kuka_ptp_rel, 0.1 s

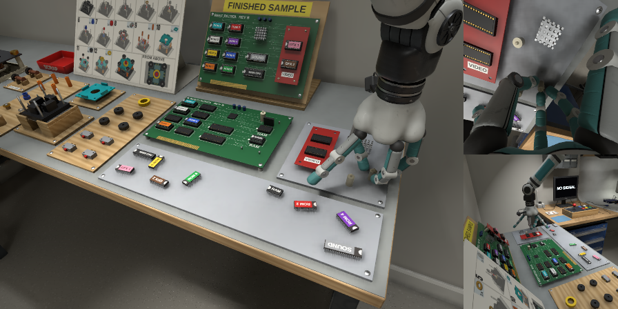R joints 10 65 70 0 45 89, 701 -114 23, -1 0 -100, -16 -99 0, 19, tips 0 -18 147, 113 -37 129, 10 14 146, -10 14 146, -113 -36 130. Torso joints 807. Camera 269 -257 406, 48 60 -64, 74 -67 -7

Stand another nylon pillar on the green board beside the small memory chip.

PTP_REL {A1 0.00, A2 0.05, A3 0.02, A4 0.00, A5 -0.06, A6 0.00}
GRIP(18.6)
